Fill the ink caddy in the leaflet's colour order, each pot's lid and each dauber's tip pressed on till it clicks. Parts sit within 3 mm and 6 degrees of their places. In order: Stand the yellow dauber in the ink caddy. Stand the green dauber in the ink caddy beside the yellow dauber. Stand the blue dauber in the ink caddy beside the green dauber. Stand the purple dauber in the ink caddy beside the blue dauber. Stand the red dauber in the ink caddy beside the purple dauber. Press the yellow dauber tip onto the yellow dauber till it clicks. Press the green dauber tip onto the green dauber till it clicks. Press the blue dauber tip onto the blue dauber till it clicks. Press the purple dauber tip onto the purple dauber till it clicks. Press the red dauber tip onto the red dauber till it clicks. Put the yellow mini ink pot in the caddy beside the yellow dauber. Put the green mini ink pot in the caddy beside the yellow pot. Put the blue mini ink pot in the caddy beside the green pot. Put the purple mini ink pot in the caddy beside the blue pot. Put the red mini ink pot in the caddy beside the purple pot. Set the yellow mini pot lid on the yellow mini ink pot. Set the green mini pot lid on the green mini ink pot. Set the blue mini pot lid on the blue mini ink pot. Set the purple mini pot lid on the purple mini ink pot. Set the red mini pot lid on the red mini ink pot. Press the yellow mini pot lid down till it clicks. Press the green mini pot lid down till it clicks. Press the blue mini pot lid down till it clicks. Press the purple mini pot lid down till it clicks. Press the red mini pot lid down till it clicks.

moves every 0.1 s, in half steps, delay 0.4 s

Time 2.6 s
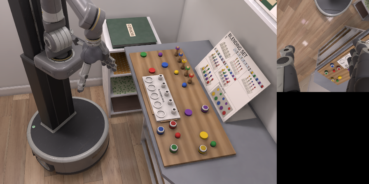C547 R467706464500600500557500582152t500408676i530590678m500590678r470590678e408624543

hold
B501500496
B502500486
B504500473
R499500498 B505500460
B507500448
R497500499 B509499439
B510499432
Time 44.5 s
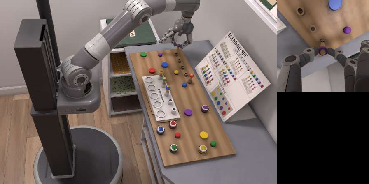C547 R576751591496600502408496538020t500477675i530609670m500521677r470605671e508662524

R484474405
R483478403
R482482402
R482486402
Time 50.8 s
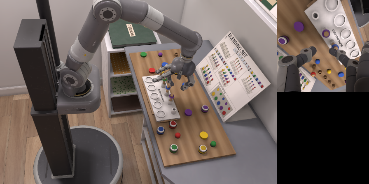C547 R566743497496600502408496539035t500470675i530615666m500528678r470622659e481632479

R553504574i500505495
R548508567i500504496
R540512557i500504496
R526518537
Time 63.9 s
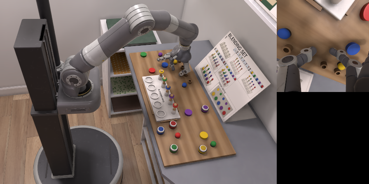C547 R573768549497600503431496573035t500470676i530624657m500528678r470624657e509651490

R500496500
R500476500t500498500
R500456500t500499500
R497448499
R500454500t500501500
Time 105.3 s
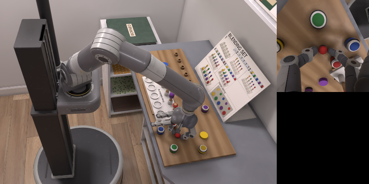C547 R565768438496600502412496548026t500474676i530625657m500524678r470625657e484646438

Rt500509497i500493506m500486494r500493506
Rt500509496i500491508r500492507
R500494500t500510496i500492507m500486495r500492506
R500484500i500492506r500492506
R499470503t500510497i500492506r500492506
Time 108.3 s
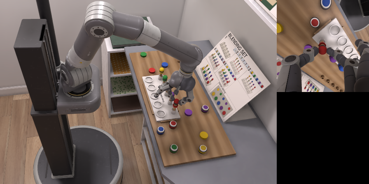C547 R562745471497600502412496548020t500477676i530595676m500520678r470603674e475634458

hold
hold
R500508500t500518493i500504499m500475490r500507495
R499512498t500528487i500504498m500460479r500508495
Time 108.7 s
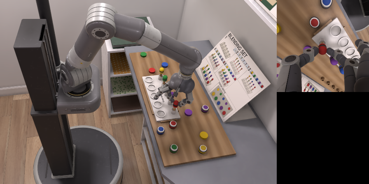C547 R562748471497600502412496548020t500477676i530595676m500520677r470603674e477634456

R500518500t500532484i500502499m500454473r500507496
R498522501i500498500r500505497
R498526501i500497501r500501499
R498528501m500453472
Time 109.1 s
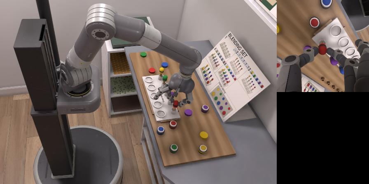C547 R562748471497600502412496548019t500477675i530596676m500520677r470603674e477635456

R498526501
R497524499i500499501m500453473r500497502
Rr500496502
hold
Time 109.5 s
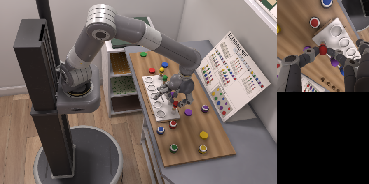C547 R562749471497600502412497548018t500479674i530596675m500520677r470609670e477635455

R498524501
Rr500496502
R498522501t500523491m500463482
R497510499t500508498m500486496r500499500
R497496499t500499500m500500501r500502499
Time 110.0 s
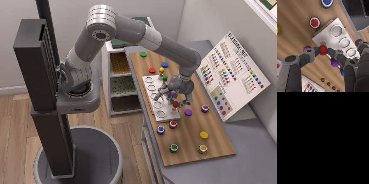C547 R562750471497600502412497548018t500479674i530595676m500520677r470604672e478635455

R498496501t500498500m500501500
Rt500497499m500502499
Rt500497499m500503499
R500496500t500497499
R500484500t500498500
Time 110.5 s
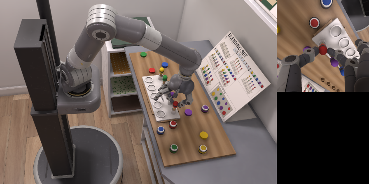C547 R562749471497600502413496548021t500477675i530595676m500522678r470602673e477635456

R503472497t500497501i500515492m500503500r500510493
R510464483500504500500t500497502i500520489m500503501r500514490
R522462463500508500500t500497502i500520488r500515489
R534470439500512500500t500497501i500515489r500512491
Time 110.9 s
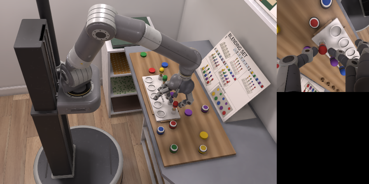C547 R561749471497600502412496548027t500474674i530595676m500525677r470604672e477635456

R543480425500514500500i500511491r500509493
R547490419500516500500i500508493
R547496419500516500500i500505496
R547500419500516500500
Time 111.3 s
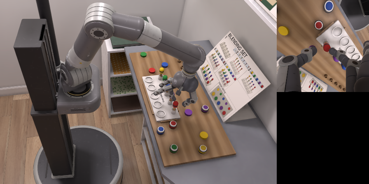C547 R565741466497600502414496552033t500471675i530614666m500528678r470617663e475634456

R547506419498516501500i500501499r500501499
R547512419497516499500
R546520421499516498500
R543530425499516498500
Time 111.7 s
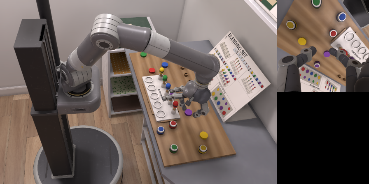C547 R575738448497600503421495562035t500470676i530624657m500528678r470624658e482639449

R541542430497514499500
R531552447499512498500e531548470
R521556466499508498500e522540474
R510546483
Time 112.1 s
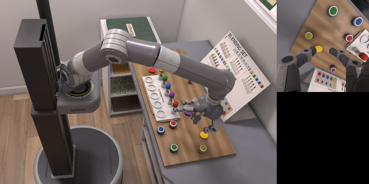C547 R585742430497600504430495571035t500470676i530624657m500528678r470625657e491649442

R505532496
R498516501
hold
hold
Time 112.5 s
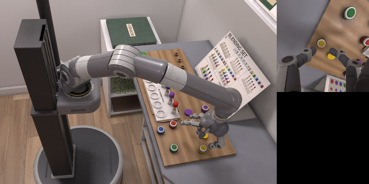C547 R591753420497600504435495576035t500470676i530624657m500528678r470625657e499659436

hold
R501530502t500496500m500505500
R503556501t500494500m500507500
R503554501m500506500
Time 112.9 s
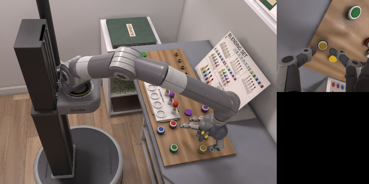C547 R592756419498600503435496576035t500470676i530624657m500528678r470625657e500661435

R500530500
R498512501t500498500
hold
hold
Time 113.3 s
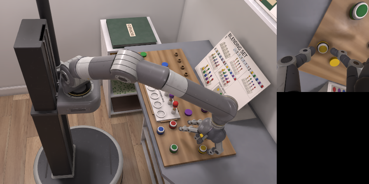C547 R592764420497600503435496576043t500466676i530624657m500533678r470625657e501663434

hold
R498502501t500504500m500496500
R500506500t500505500m500495500
Rm500495500
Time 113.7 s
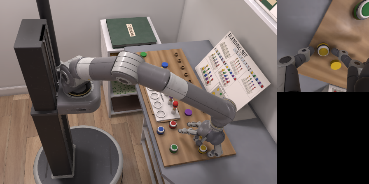C547 R592767420498600503435496576047t500464676i530624657m500534678r470625657e502664433

Rt500504500m500495500
Rt500504500m500495500
Rt500504500m500495500
Rt500501500m500498500
Rt500506499i500497503m500490497r500497503
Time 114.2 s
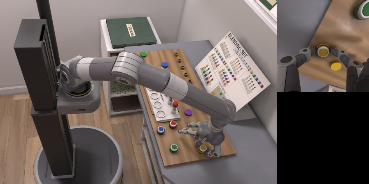C547 R592767420498600503435496576040t500467676i530624657m500530678r470625657e502665433

Rt500512496i500493506m500480493r500493506
R500498500t500516494i500493506m500475490
R498488501i500492506r500492506
R499476503t500517495i500492506m500475491r500492506
R497458508t500516495i500492506r500492506
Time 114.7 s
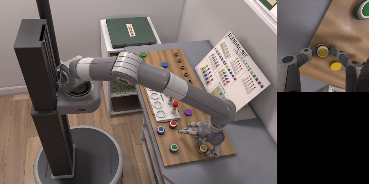C547 R592767420498600503435496576034t500470676i530623658m500527678r470624658e502665433

R491444516i500492505r500492505
R478432537i500492505r500492505
R465430559500498500500i500492505r500492505
R459438575i500492505r500492505
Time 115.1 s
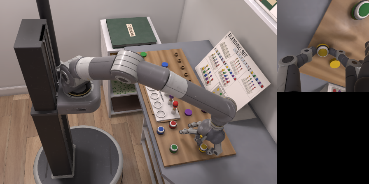C547 R592764420498600503435496576031t500471675i530614666m500526678r470614665e501663433

R454452580501498502500i500492504r500492504
R452462586e456452535
R449468589501498502500
R448474592501496502500i500496502r500496502
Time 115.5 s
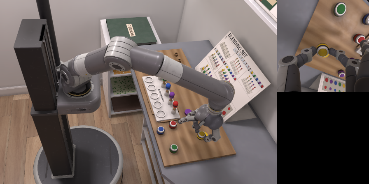C547 R586749430498600503435497576031t500471675i530605672m500526678r470605671e495653439

R450478591
R451484593501498502500
R449488593501498502500
R447490594501496502500
